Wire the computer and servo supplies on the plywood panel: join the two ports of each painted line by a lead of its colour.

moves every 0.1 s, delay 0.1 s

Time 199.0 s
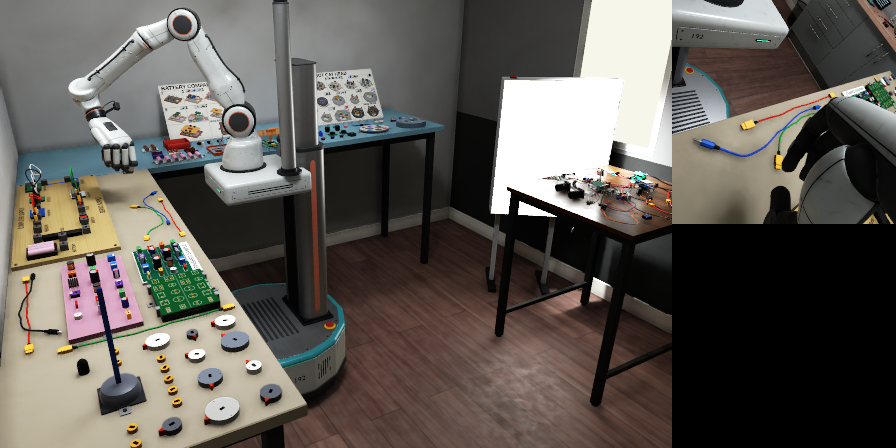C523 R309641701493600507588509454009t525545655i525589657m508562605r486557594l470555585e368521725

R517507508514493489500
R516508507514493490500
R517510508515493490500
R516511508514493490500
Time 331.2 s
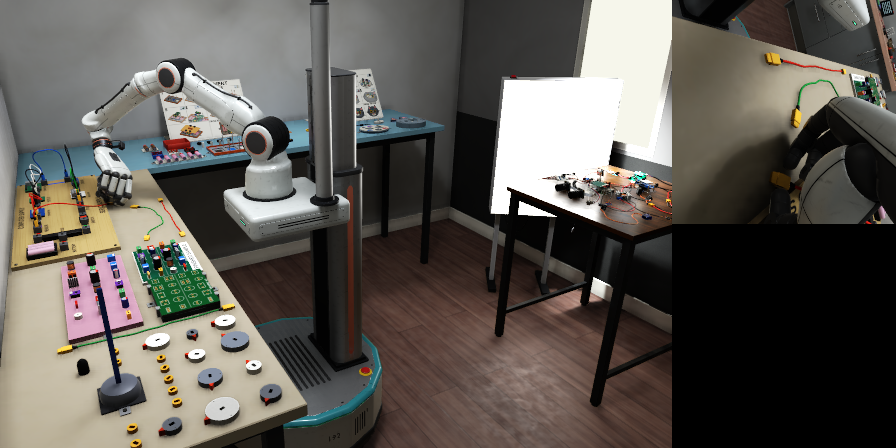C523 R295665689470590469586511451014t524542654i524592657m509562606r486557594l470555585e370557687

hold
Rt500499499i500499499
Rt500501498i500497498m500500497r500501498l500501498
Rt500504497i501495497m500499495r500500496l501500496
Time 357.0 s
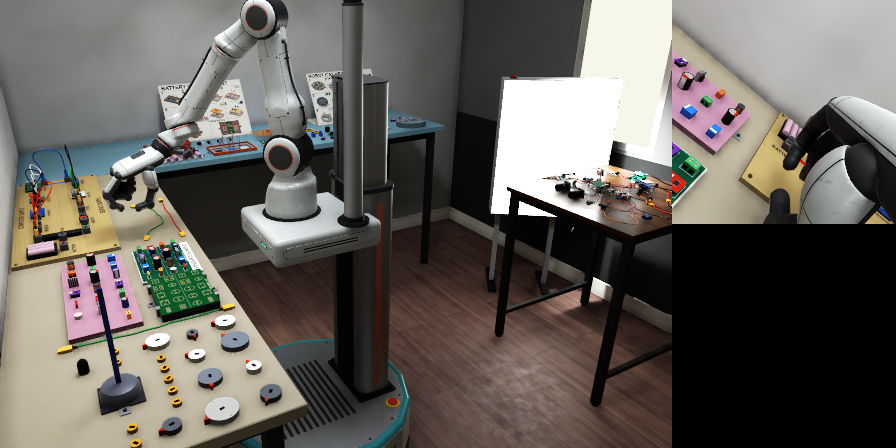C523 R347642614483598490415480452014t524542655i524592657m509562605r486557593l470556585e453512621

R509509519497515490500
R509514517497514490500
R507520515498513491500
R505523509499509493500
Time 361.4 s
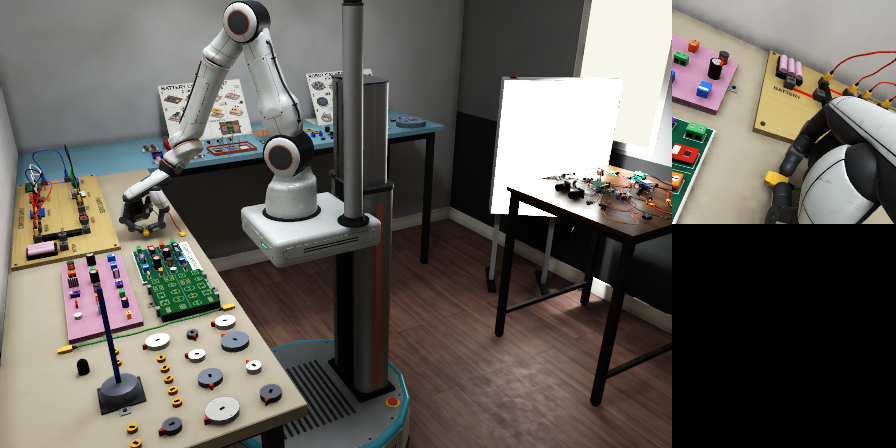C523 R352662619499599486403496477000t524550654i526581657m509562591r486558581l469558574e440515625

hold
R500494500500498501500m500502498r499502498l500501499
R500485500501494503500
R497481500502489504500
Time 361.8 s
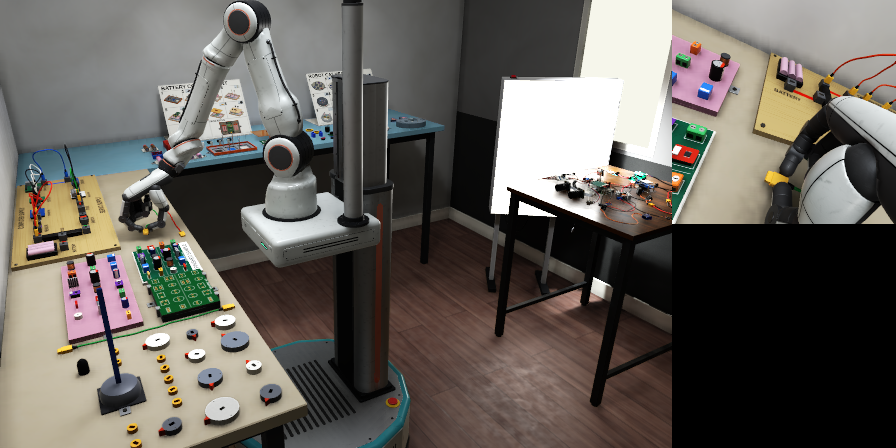C523 R352659619497599487404494473001t524550654i526581657m509564589r486560580l469560573e442515625

R493485501502485505500
R490492503502483504500
R489497503502482503500
R490498503502482503500
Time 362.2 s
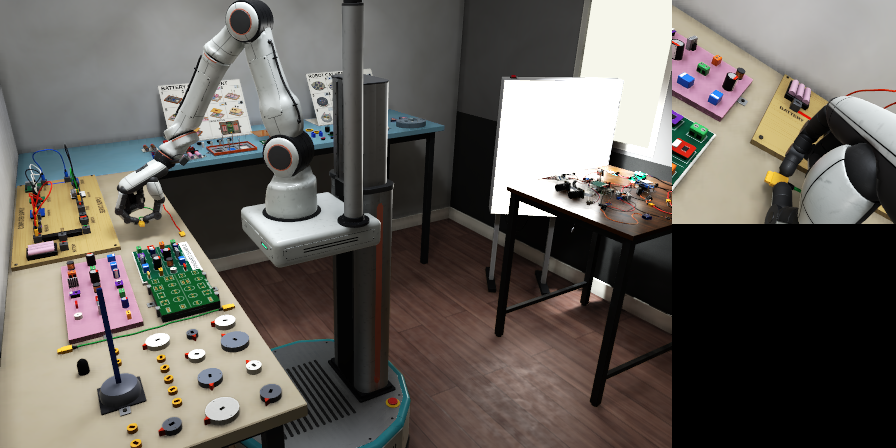C523 R347655620494599490416489447002t524550654i526581657m509564589r485560580l469560572e439515627

R492498502502483504500
R492497502502483504500
R493498502502482503500
R493499503501482503500
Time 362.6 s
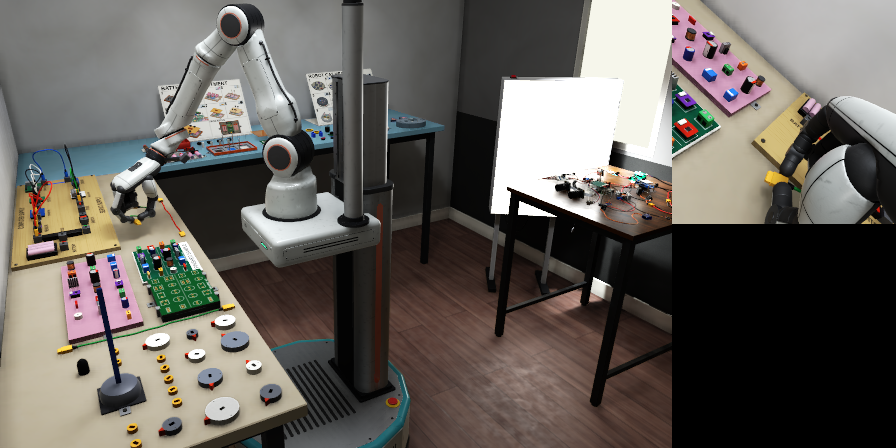C523 R344654621491599491431488428002t524550654i526581657m509564589r485560580l469560572e433518630

R494501503501482503500
R494503502501483503500
R494504502501483503500
R494503502501483503500
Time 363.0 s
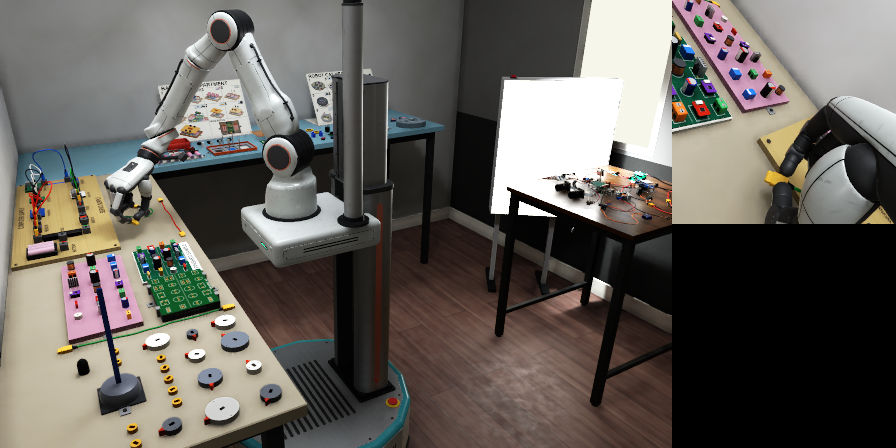C523 R341655622489599491454487412002t524550654i526581657m509564589r485560580l469560572e425522633

R494502502502483503500
R494502502502482503500
R494501502501482503500
R494501502501483503500
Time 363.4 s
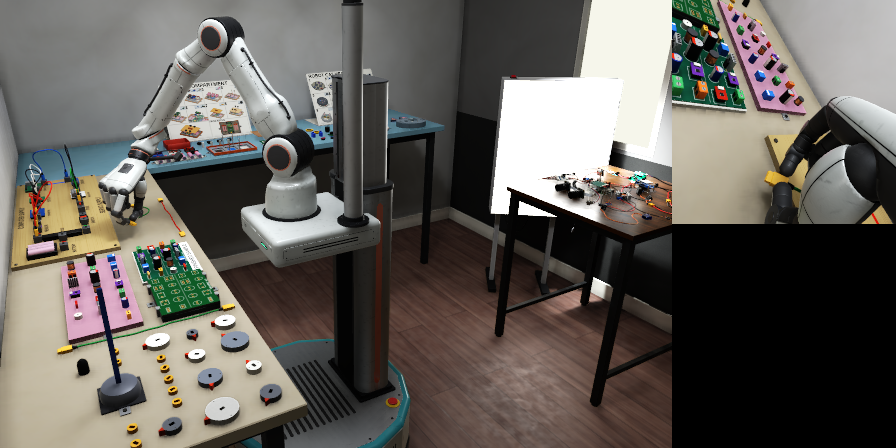C523 R338656623487599490480488403002t524550654i526581657m509564589r485560580l469560572e418526636

R493501502502483503500
R493502502502482503500
R492502502502482503500
R492503502502483503500
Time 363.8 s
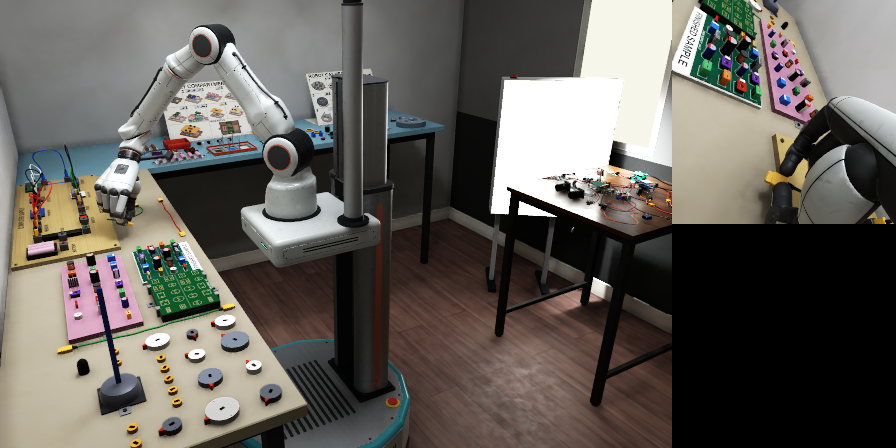C523 R334657624485598489511490401002t524550654i526581657m509564589r485560580l469560572e411531637

R491504503502483503500
R491507503502482503500
R491511503502482503500
R492514502501485502500t502507497r500501499
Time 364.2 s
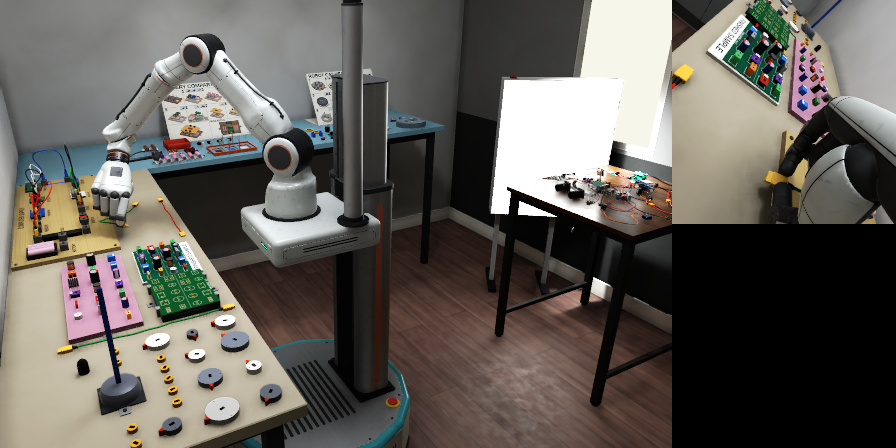C523 R329661625484598487538494408002t524550654i526581657m509564589r485560580l469560572e403538638

R497515501501491501500
R499512499504495498500t501504499i500497499
R498506498508498493500t499500500i500500501r500499500
R496504497512500489500t499499500i500501500
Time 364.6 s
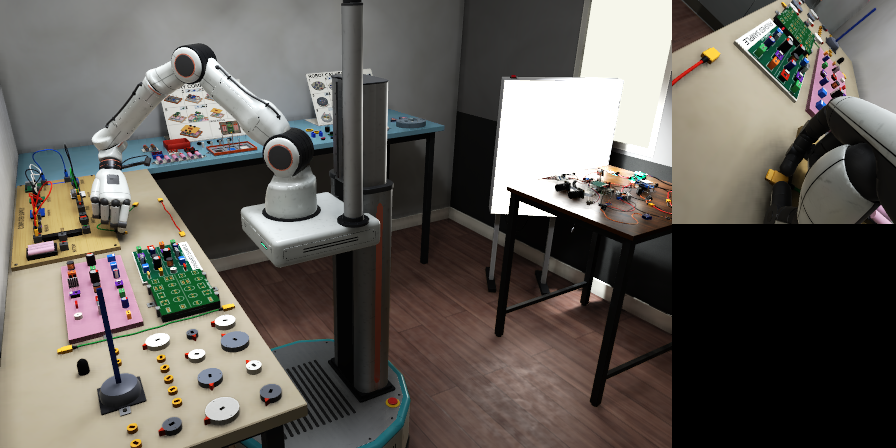C523 R329665626489599492544497410002t526550654i526582657m509564589r486560579l469560572e398543636

R496504497513500487500t499498500
R498503497513500487500
R499501498513500487500
R499500499510500490500t500501500
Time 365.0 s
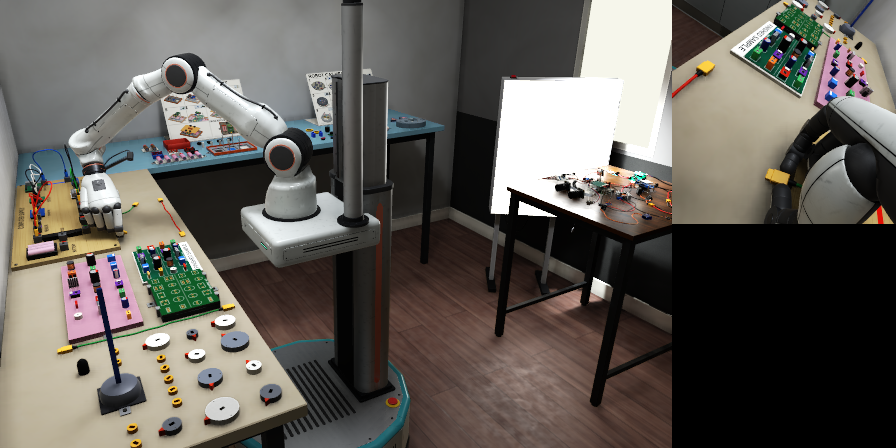C523 R328667626510599513545507411005t525547654i526583657m509564589r486560579l469560572e391550631

hold
hold
hold
Rt500507498i500494498m500498515r500498513l501496511
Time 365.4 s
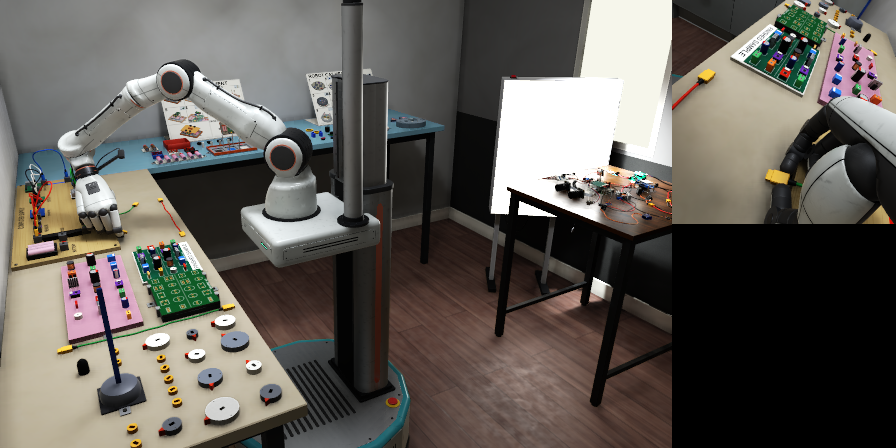C523 R329667626513598515546507411004t525548654i526583657m509564589r486560579l469560572e390552630

Rt501513495i501488494m500498511r500498509l501497508
Rt502518492i503483491m500499504r500500503l501499503
Rm500500496l501501497
R499498499m500500496r500501496l501501497
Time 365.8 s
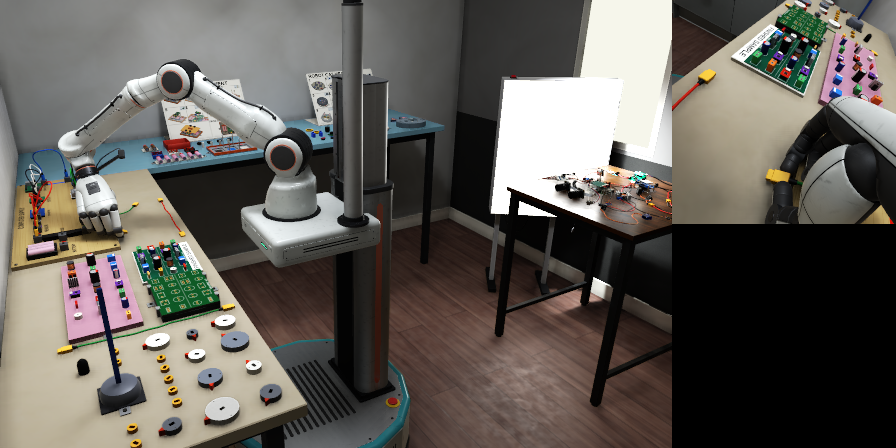C523 R329667626512598515546508411000t524551653i526581656m509562596r486558586l470557578e390552630

R500495499500501500500m500500496r500501496l501501497
R500492498m500500496r500501496l500501497
R500489499500500500500m500500496r500501496l500501497
R501490500m500501497r499501497l500501497
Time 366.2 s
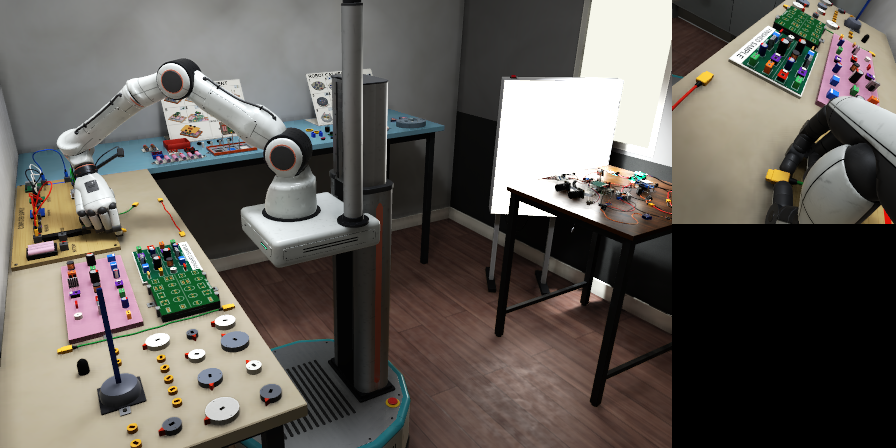C523 R328663625513598515546508411000t524551653i526582656m509562591r486559581l469559574e391551630

hold
Rm500502498r499502498
hold
hold
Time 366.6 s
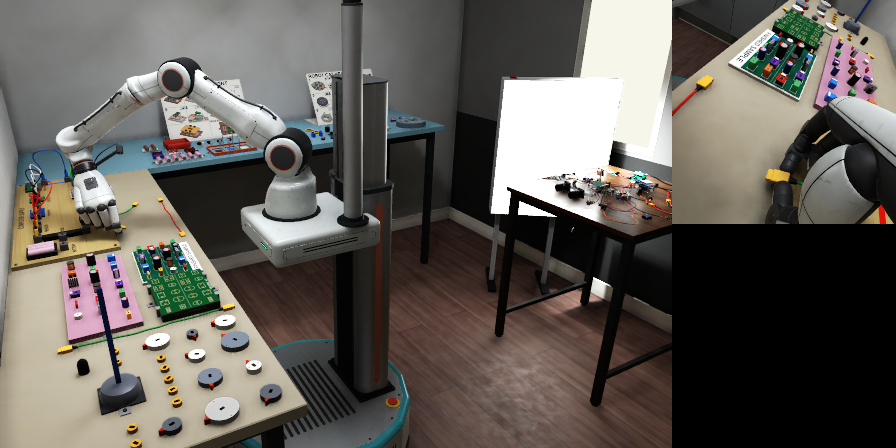C523 R328663626513598515546507411000t524551653i526582656m509564589r485561579l469559572e391551630

hold
hold
R502499500
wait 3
R502488500499500501500
